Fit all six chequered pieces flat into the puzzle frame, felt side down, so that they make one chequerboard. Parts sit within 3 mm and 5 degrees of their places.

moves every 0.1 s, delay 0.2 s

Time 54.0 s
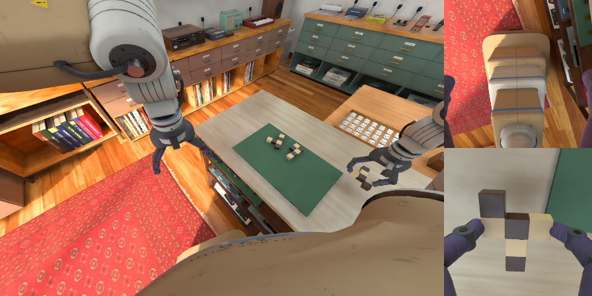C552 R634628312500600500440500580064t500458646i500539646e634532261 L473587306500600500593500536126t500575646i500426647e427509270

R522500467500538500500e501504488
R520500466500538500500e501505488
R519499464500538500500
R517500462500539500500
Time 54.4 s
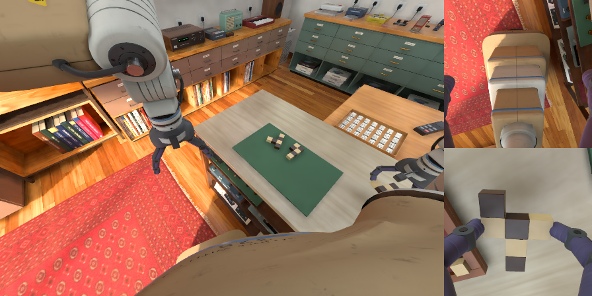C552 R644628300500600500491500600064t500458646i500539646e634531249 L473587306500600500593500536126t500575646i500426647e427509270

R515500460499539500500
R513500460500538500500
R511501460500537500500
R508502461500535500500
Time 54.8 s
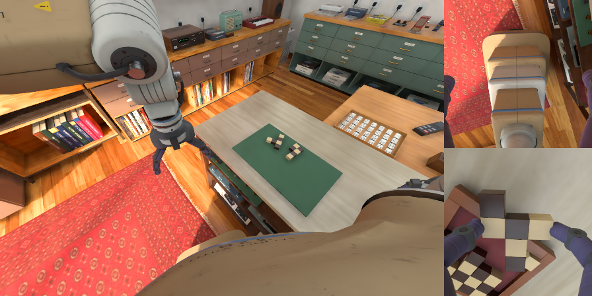C552 R652628285500600500545500589064t500458646i500539646e632531237 L473588306500600500593500536126t500575646i500426647e427510270

R506503465500530500500e498512492
R503505472500523500500
R501506481499515500500
R499505491499507500500
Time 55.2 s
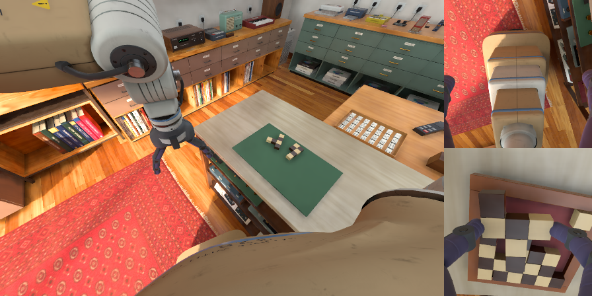C552 R655628271500600500579500562064t500458646i500539646e629533226 L473587306500600500593500536126t500575646i500426647e427509270

R499505496
hold
hold
hold
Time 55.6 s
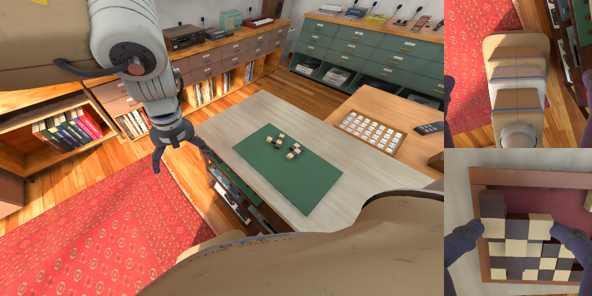C552 R656630269500600499583501556064t500458646i500539646e628534225 L473587306500600500593500536126t500575646i500426647e428509270

R497501498
R497503498500501499500
R497504498
R497504498
R498505498
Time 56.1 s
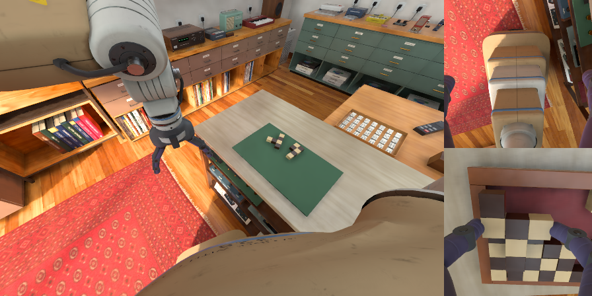C552 R655631269501600499583500556064t500458646i500539646e628534225 L473587306500600500593500536126t500575646i500426647e427509270

R498505498
R499505498
R499505498
R499505498
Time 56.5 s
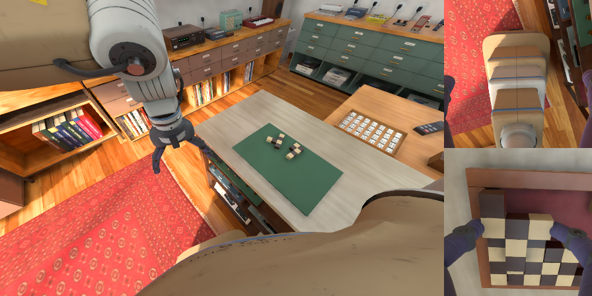C552 R655633269501600499583500556064t500458646i500539646e629535226 L473587306500600500593500536126t500575646i500426647e427509270

R498505498
R497505498
R497505498
hold
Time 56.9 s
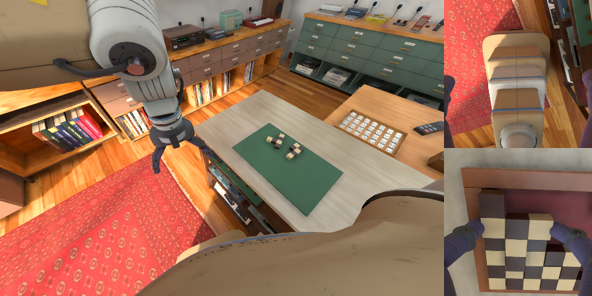C552 R655635269501600499583500556064t500458646i500539646e629536226 L473587306500600500593500536126t500575646i500426647e427509270

R498502497
R498501497
hold
R498500498
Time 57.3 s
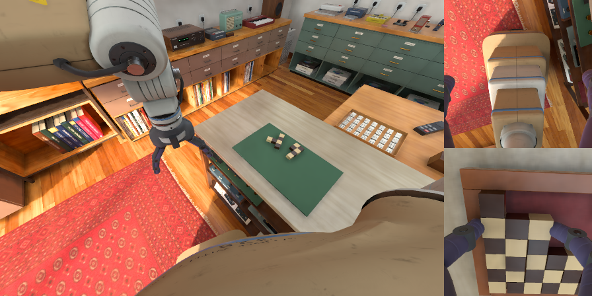C552 R655636269501600499583500556064t500458646i500539646e629537226 L473587306500600500593500536126t500575646i500426647e427509270

Rt500517497i500474495
Rt500501500i500500501
Rt500498500i500502500
Rt500496500i500503500
Rt500495500i500505499
